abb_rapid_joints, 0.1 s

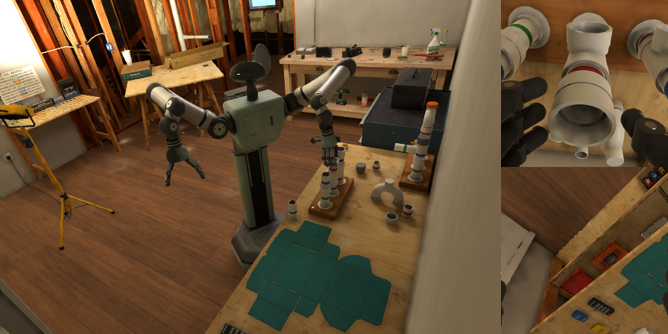R joints 11 136 -1 108 -74 42 31, 404 -498 401, 16 -1 -99, 14 99 1, 126, tips 0 -75 145, 23 74 147, 0 74 147, -23 74 147. L joints 138 40 -124 128 -73 15 115, 467 228 250, 20 11 -97, -57 82 -3, 61, tips 0 40 145, 23 -38 147, 0 -40 147, -23 -38 146. Torso joints 710. Base. Camera 1491 -581 1102, -79 28 -55, 41 90 -13
T_ROB_R: MoveAbsJ [10.9,135.6,-1.1,107.6,-74.1,42.4,30.7], vmax, fine, tool0;
T_ROB_R: g_MoveTo 126.1;
T_ROB_R: Set_thumb [0.0,-75.3,145.1];
T_ROB_R: Set_index [23.0,73.7,146.7];
T_ROB_R: Set_middle [0.0,73.7,146.7];
T_ROB_R: Set_ring [-23.0,73.7,146.7];
T_ROB_L: MoveAbsJ [138.3,40.1,-124.1,128.0,-72.8,15.3,115.4], vmax, fine, tool0;
T_ROB_L: g_MoveTo 61.4;
T_ROB_L: Set_thumb [0.0,39.6,145.0];
T_ROB_L: Set_index [23.0,-38.0,146.7];
T_ROB_L: Set_middle [0.0,-39.5,146.8];
T_ROB_L: Set_ring [-23.0,-38.0,146.3];
Set_torso [709.9];
Set_base [0.0,0.0,0.0];

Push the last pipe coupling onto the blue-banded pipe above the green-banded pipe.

T_ROB_R: MoveAbsJ [10.8,135.4,-1.1,107.7,-74.0,42.2,30.9], vmax, fine, tool0;
T_ROB_R: Set_ring [-23.0,73.6,146.8];
T_ROB_L: MoveAbsJ [138.6,39.0,-126.5,122.3,-72.4,14.7,110.2], vmax, fine, tool0;
T_ROB_L: g_MoveTo 70.1;
T_ROB_L: Set_thumb [0.0,44.6,145.1];
T_ROB_L: Set_index [23.0,-42.8,146.7];
T_ROB_L: Set_middle [0.0,-42.9,146.8];
T_ROB_L: Set_ring [-23.0,-42.8,146.2];
Set_torso [711.5];
